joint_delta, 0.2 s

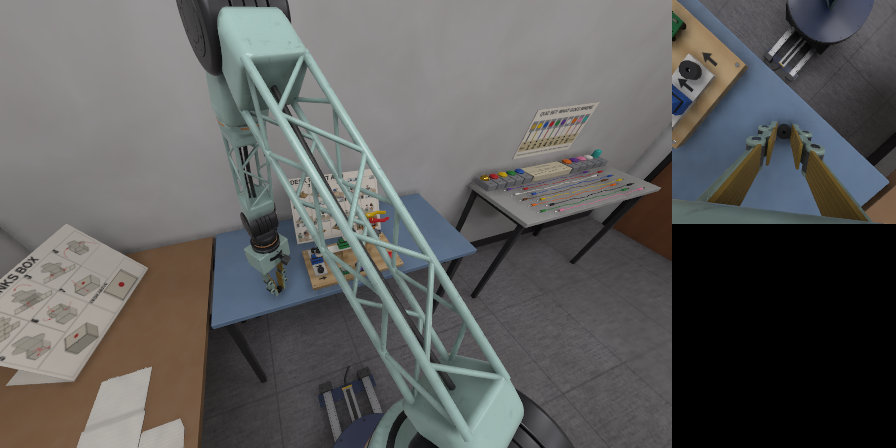R joints -20 48 120 1 12 -15, 642 229 27, 0 0 -100, -57 82 0, 26. Torso joints 149. Base. Camera 60 184 826, 71 -23 -66, -31 -95 0

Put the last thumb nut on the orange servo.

R503487502499510492474 B500500500
